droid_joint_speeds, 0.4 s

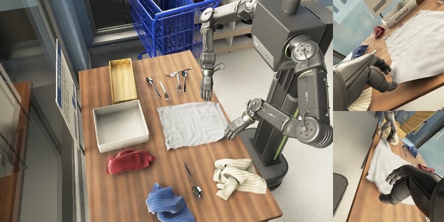R joints 40 52 -83 122 46 -41 8, 333 -72 849, -6 4 -100, 40 92 1, 36, tips 13 15 104, 18 64 105, 3 64 105, -10 64 102, -23 65 92. L joints 50 66 -110 137 -7 -71 107, 319 203 850, 2 -7 -100, -100 -9 -1, 30, tips 13 -18 105, 17 -61 105, 3 -61 105, -11 -61 103, -24 -63 92. Torso joints 796. Base. Camera 789 919 1906, -14 -66 -74, -97 24 -3

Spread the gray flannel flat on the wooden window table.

[-0.07, 0.14, 0.24, 0.07, -0.26, -0.15, 0.55, 0.55, 0.000, 0.000, 0.000, 0.000, 0.000, 0.000, 0.000, 0.000, 0.000, 0.000, 0.000, 0.000, 0.000, 0.000, 0.000, 0.27, 0.13, 0.15, -0.13, 0.47, 0.27, -0.34, 0.63, 0.000, 0.000, 0.000, 0.000, 0.000, 0.000, 0.000, 0.000, 0.000, 0.000, 0.000, 0.000, 0.000, 0.000, 0.000, 0.001, 0.000, 0.000, 0.000]
